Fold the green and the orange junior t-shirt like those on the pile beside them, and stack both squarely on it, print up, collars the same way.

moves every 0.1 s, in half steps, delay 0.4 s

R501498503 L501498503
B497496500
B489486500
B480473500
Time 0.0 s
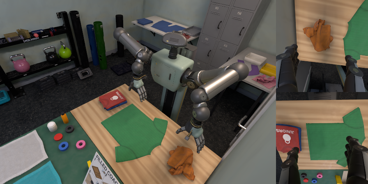C541 R503694470500600500572500430126t500425645i523574647m500574647r477574647e470609538 L579694374500600500428500569126t500576645i523426647m500426647r477426647e635609425

R498496515 B474464500
B471461501
B475466501
B483476500
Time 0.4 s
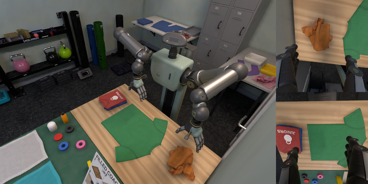C541 R502694476500600500572501430126t500425645i523574647m500574647r477574647e469609545 L579695379500600501428499569126t500576645i523426647m500426647r477426647e634609432

B493491500
hold
hold
L503498502
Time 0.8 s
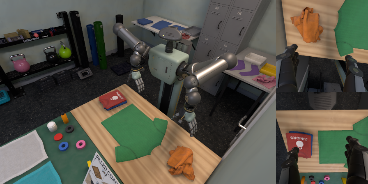C541 R498693497500600499572499430126t500425645i523574647m500574647r477574647e466609563 L575693401500600499428501569126t500576645i523426647m500426647r477426647e631609450

hold
hold
hold
hold
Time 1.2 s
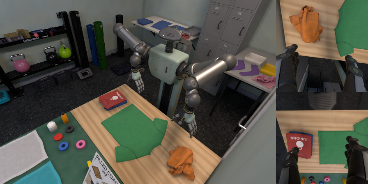C541 R499694494500600500572500430126t500425645i523574647m500574647r477574647e466609562 L576695398500600500428500569126t500576645i523426647m500426647r477426647e631609450

hold
hold
hold
L501496506
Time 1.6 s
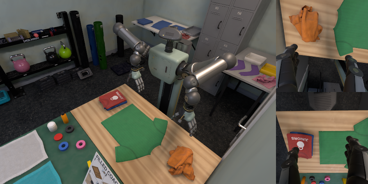C541 R499694496500600500572500430126t500425645i523574647m500574647r477574647e466609563 L576694399500600500428500569126t500576645i523426647m500426647r477426647e631609450

L505496503500498500500
L510498499499494502500
L514496499499492502500
L521496501499490502500
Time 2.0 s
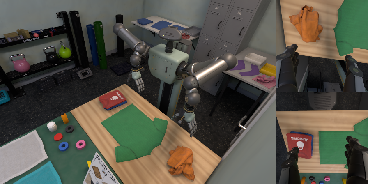C541 R499694495500600500572500430126t500425645i523574647m500574647r477574647e466609563 L576694399500600500428500569126t500576645i523426647m500426647r477426647e631609450

L526494500501486503500e517502506
L529494499500484504500e523502509
L533496499500482504500e527504510
L538498500500480504500e531508510
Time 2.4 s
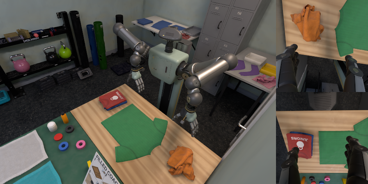C541 R499694495500600500572500430126t500425645i523574647m500574647r477574647e466609563 L579694398499600500424499565126t500576645i523426647m500426647r477426647e634610451

L539500501501478506500e534512509
L541502502503476507500e539514510
L542506505503474507500e540516511
L542510507503472507500e542520512
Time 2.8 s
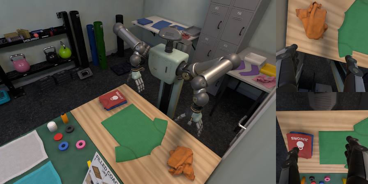C541 R499694495500600500572500430126t500425645i523574647m500574647r477574647e466609563 L586694398495600499416496554126t500576645i523426647m500426647r477426647e641611453

L541514509505472508500e544526513
L538516511505472510500e545530511
L535522515507470511500e546534509
L529526518510470511500
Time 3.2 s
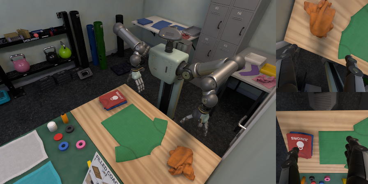C541 R499694495500600500572500430126t500425645i523574647m500574647r477574647e466609563 L595696398490599500407490536126t500576645i523426647m500426647r477426647e651615456

L523530519512472512500
L517534522514472511500
L508538526514472511500
L499540528516474512500
